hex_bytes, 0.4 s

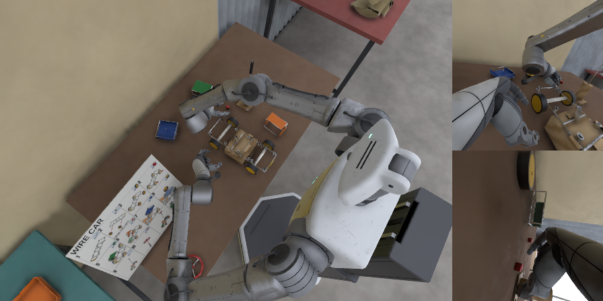R 9 1176 714, 80 54 27, -29 -5 96, 43, tips 12 10 134, 16 91 136, 7 47 80, -11 43 71. L -38 1134 429, 52 64 56, 73 0 -68, 39, tips 12 -13 134, 16 -89 135, 7 -47 80, -11 -43 72. Base. Camera 1204, 1 93 38, 100 -1 0

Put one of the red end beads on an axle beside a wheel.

8247FD8A9800800800CB3813889807801774800800800800800800800800800800800800800A01800800800800800800800800800800800800800800800
